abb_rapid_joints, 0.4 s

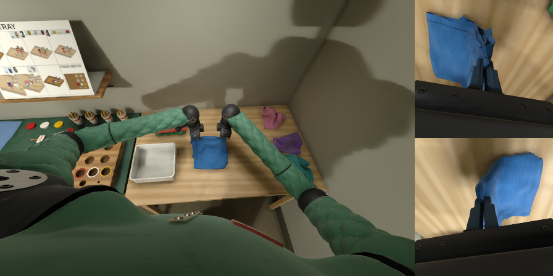R joints 28 15 -51 98 38 -98 -51, 651 56 899, -5 13 -99, -96 -27 1, 5. L joints 33 46 -62 111 53 -80 -19, 617 186 897, 3 -14 -99, 97 26 -1, 5. Torso joints 932. Base. Camera 132 20 1678, 53 12 -84, 23 -97 0
T_ROB_R: MoveAbsJ [28.3,15.3,-51.1,97.7,38.3,-98.4,-51.0], vmax, fine, tool0;
T_ROB_R: g_MoveTo 4.6;
T_ROB_L: MoveAbsJ [32.8,46.1,-61.6,111.1,52.6,-79.6,-19.1], vmax, fine, tool0;
T_ROB_L: g_MoveTo 5.3;
Set_torso [932.0];
Set_base [0.0,0.0,0.0];

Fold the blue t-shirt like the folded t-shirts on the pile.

T_ROB_R: MoveAbsJ [31.0,11.9,-51.4,86.7,41.1,-97.7,-54.9], vmax, fine, tool0;
T_ROB_R: g_MoveTo 0.0;
T_ROB_L: MoveAbsJ [34.6,43.4,-62.3,101.4,59.3,-78.8,-26.3], vmax, fine, tool0;
T_ROB_L: g_MoveTo 0.0;
Set_base [0.1,-0.1,0.0];
